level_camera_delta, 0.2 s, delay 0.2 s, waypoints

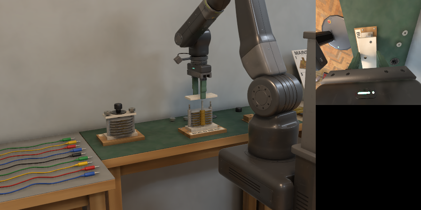R 152 340 1488, 1 100 0, -40 0 91, 47. Base. Camera 494, -1 25 97, 100 3 0

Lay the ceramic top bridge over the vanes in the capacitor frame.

R500507498499500501490 B501500500
